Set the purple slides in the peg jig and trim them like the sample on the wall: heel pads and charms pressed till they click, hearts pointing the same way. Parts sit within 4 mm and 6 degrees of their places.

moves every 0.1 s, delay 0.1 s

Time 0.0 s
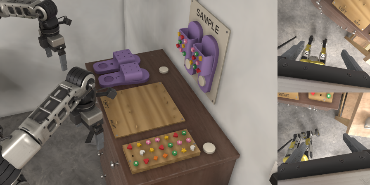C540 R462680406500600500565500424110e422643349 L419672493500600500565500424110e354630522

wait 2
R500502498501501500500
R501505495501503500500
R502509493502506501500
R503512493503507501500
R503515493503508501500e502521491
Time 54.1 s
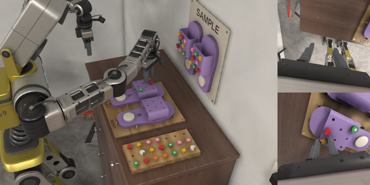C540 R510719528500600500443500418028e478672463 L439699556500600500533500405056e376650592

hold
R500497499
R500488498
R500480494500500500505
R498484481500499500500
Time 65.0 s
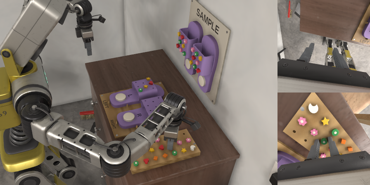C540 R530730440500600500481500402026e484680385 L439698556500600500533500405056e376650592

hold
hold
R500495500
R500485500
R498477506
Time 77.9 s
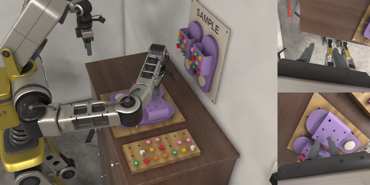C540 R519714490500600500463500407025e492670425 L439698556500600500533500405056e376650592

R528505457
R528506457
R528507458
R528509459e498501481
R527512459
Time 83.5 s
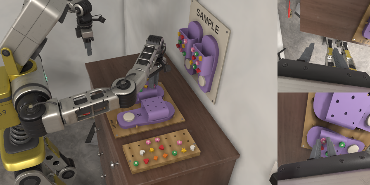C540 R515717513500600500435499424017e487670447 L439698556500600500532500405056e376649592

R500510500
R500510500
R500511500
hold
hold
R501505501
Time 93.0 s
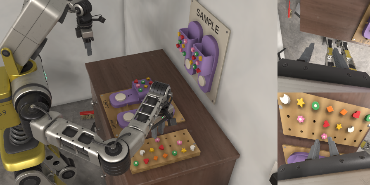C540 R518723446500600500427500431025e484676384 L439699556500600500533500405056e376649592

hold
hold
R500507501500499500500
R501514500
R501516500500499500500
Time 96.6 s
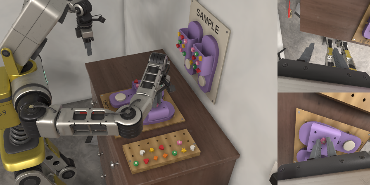C540 R517718482500600500435500424017e493673415 L439698556500600500532500405056e376649592

R500510500
R500511500
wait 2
R500505500
R500501500499500501510
R500500500500500501504
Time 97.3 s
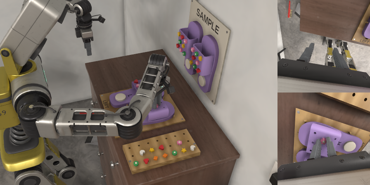C540 R517718482500600500435500424017e493674415 L438699556500600500532500405056e376649592

hold
hold
R500498500
R500490499
R500481495500500500504
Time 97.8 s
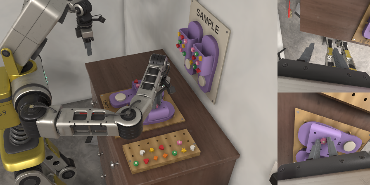C540 R517718482500600500435500424021e493674415 L439698556500600500533500405056e376649592

R502485480500498500500
R503495463500495500500
R504503454500493500500e493500460
R504509452500493500500
R504514453500493500500
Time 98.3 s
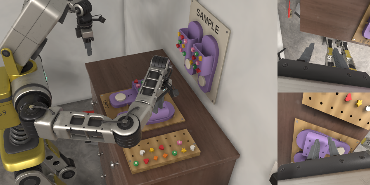C540 R519713468500600500440500420025e491672403 L439699556500600500532500405056e376650592

R504516454499493500500
R504516455499493500500
R503515459500494501500
R502512468500496501500
R502508479500497500500
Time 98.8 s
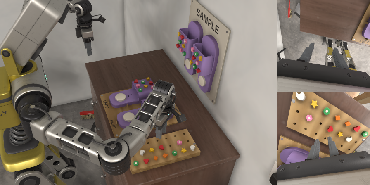C540 R521721443500600500451500413025e483676382 L439698556500600500532500405056e376650592

R501504490
hold
hold
R500507500
R500514500
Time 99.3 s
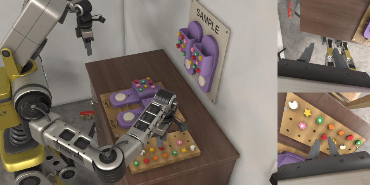C540 R521724437500600500453500412025e481677378 L439698556500600500533500405056e376650592

R500516500
R500513500500501500500
R500507500e500499500
R500502500
hold
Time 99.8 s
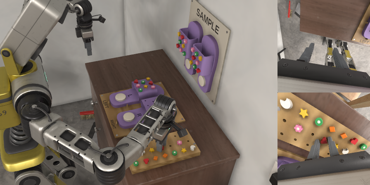C540 R521730437500600500452500412025e480679378 L439698556500600500532500405056e376649592

R500500500500500500475
R500500500
hold
hold
R500498500
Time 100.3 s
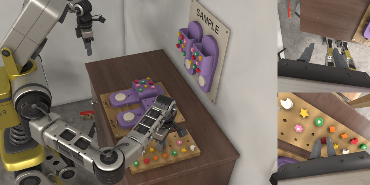C540 R522730437500600500452500412016e480678378 L439698556500600500532500405056e376649592

R500490500
R500480502
R498474514500499500500
R497472527499498500500
R496478538499498500500
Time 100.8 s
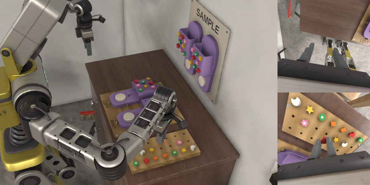C540 R521721441500600500453500412016e482676380 L439698556500600500533500405056e376649592

R495484545500497500500
R495487547500497500500e515492536
R494488548500497500500e513491538
R494490549501497500500e511490541
R495492549501497500500e508492541
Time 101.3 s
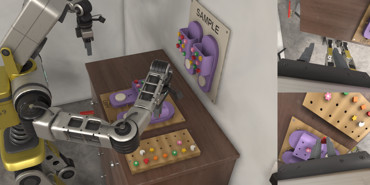C540 R518712467500600499458499409016e490672399 L439699556500600500533500405056e376649592

R495494547500497499500e506495542
R495497543500498499500
R496499533501498500500
R498500522
R499500511
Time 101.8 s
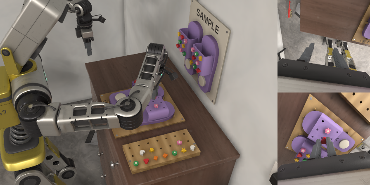C540 R515710489500600500462500407016e493669421 L439699556500600500532500405056e376649592

hold
hold
hold
R500507500
R500514501
R500514500
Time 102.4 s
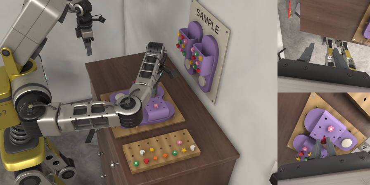C540 R515711491500600500462500407016e493670423 L439698556500600500532500405056e376649592

R500512500
R500511500
R500510500
R500509500
R500510500
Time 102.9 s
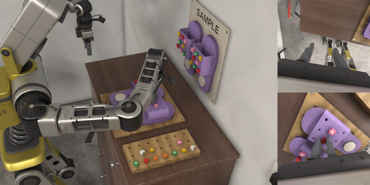C540 R515718491500600500462500407016e493673423 L439698556500600500533500405056e376649592

R500511500
hold
hold
R500505500
R500501500499499501510
R500500500499500500504
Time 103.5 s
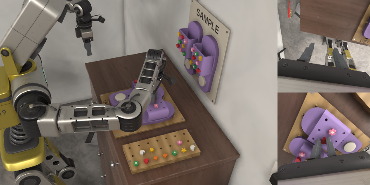C540 R515718491500600500462500407016e493673423 L438699556500600500532500405056e376649592

R500497500500500500500
R501487498
R503479494500499500506
R510484478500495500500e500491484
R518494461500492500500e499494469
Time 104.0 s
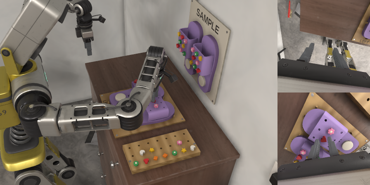C540 R515713490500600500463500407026e493671423 L439698556500600500533500405056e376649592

R522502453500491500500
R523506451500490500500
R523509452500490500500
R522511452500490500500
R522513452500490500500
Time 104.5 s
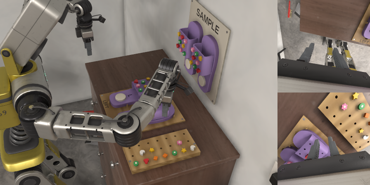C540 R527714465500600500480500402026e491672404 L439698556500600500532500405056e376650592

R522514452499491500500
R522514454499491500500e492501479
R520513457500491500500
R516509466500493500500
R511507477500495500500
